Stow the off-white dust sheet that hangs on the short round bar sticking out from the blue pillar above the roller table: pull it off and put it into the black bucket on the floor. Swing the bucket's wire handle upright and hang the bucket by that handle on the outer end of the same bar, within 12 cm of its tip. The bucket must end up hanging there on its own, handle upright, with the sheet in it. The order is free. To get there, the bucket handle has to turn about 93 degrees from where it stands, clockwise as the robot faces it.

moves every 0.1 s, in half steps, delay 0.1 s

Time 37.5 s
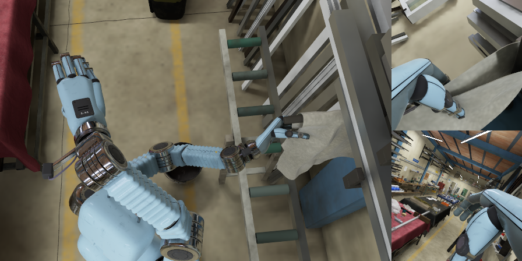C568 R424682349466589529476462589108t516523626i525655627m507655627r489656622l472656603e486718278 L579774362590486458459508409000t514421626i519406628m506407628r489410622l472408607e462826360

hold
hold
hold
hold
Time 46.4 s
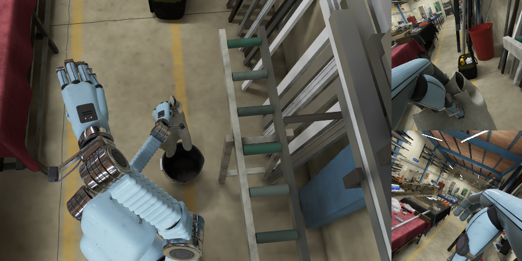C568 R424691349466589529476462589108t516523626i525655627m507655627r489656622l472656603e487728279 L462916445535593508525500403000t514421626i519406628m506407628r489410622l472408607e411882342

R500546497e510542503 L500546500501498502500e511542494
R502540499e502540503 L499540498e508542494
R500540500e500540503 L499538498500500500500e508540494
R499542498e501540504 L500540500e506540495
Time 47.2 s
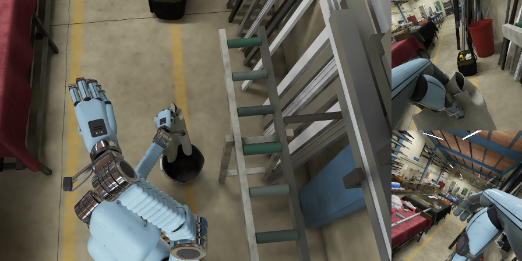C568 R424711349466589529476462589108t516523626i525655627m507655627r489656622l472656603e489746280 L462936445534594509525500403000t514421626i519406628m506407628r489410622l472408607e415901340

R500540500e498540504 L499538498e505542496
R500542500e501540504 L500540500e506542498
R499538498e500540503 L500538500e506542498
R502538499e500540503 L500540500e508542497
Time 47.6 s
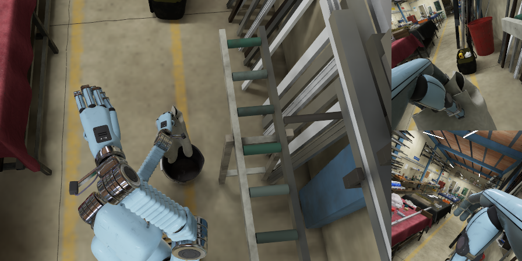C568 R424720349466589529476462589108t516523626i525655627m507655627r489656622l472656603e489755281 L462945445534594509525500403000t514421626i519406628m506407628r489410622l472408607e416910339

R500542497e502540503 L499540498e508542497
R500542497e502540503 L500540497e508542497
R502540499e501540504 L502540499e508542497
R500538500e498540504 L500538500e506542498
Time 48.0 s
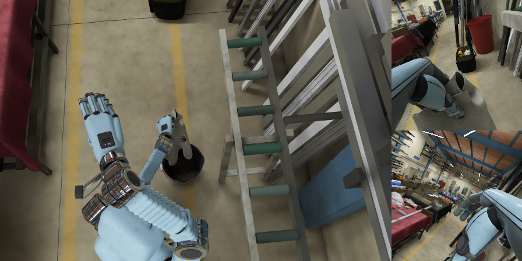C568 R424729349466589529476462589108t516523626i525655627m507655627r489656622l472656603e490765281 L462954445534594509525500403000t514421626i519406628m506407628r489410622l472408607e417920338

R500540500e500540503 L498538501e506542498
R499540498e501540504 L500540500e508542497
R500538497e499540506 L502538499e508542497
R502540499e501540504 L502538499e509542496
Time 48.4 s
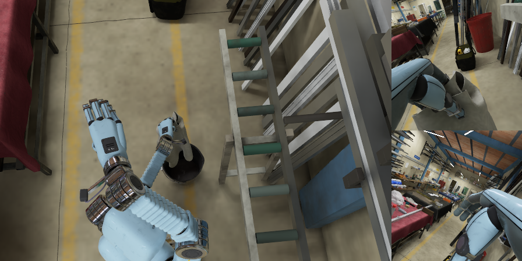C568 R424738349466589529476462589108t516523626i525655627m507655627r489656622l472656603e490774282 L462963445534594509525500403000t514421626i519406628m506407628r489410622l472408607e419929338

R499540498e501540504 L499538498e511542494
R499536498e495538504 L500534500e510542497
R498528497e485536504 L500526500e510542497
R498520497e487528503 L499518498e512532496
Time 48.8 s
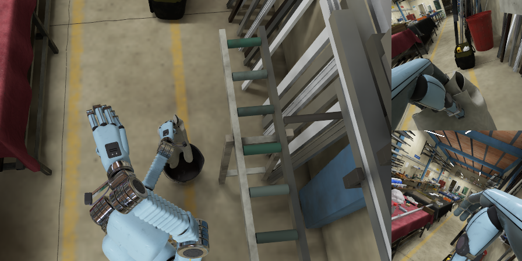C568 R424746349466589529476462589108t516523626i525655627m507655627r489656622l472656603e489783283 L462972445534594509525500403000t514421626i519406628m506407628r489410622l472408607e421939337

R498510497e494514502 L500508500e510514497
Le508502497
hold
hold
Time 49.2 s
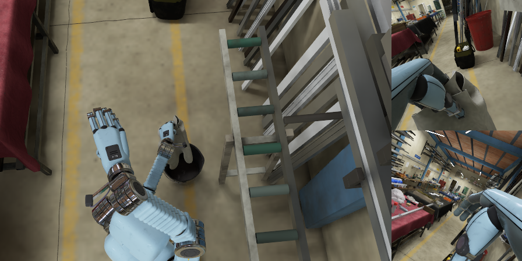C568 R424748349466589529476462589108t516523626i525655627m507655627r489656622l472656603e488784283 L462973445534593509525500403000t514421626i519406628m506407628r489410622l472408607e423941336

hold
hold
hold
hold
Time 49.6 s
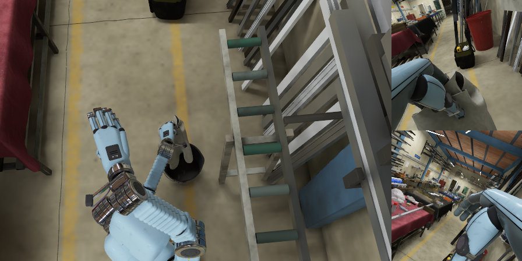C568 R424748349466589529476462589108t516523626i525655627m507655627r489656622l472656603e488784283 L462973445534594509525500403000t514421626i519406628m506407628r489410622l472408607e423941336

hold
hold
hold
hold
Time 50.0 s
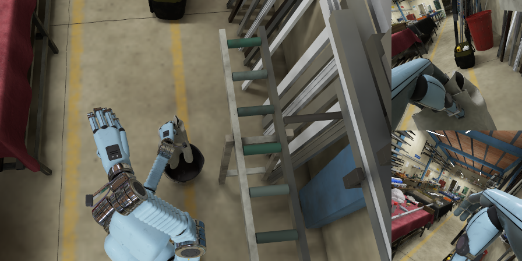C568 R424748349466589529476462589108t516523626i525655627m507655627r489656622l472656603e488784283 L462973445534594509525500403000t514421626i519406628m506407628r489410622l472408607e423941336

L509520506e488498514
L518544514e478496530
L521552517e476492538
L522548516e482490539
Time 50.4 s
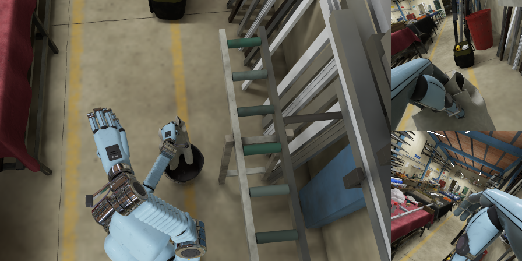C568 R424748349466589529476462589108t516523626i525655627m507655627r489656622l472656603e488784283 L466981448534594509525500403000t514421626i519406628m506407628r489410622l472408607e419940342

L518540514e487490535
R500500497 L513532510e491492527
L506516505e495494516
hold
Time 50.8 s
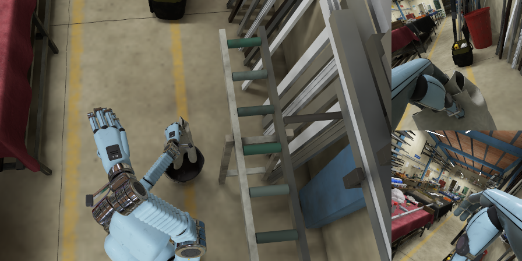C568 R424748349466589529476462589108t516523626i525655627m507655627r489656622l472656603e488784283 L469988450534594509525500403000t514421626i519406628m506407628r489410622l472408607e417938348

hold
hold
hold
hold
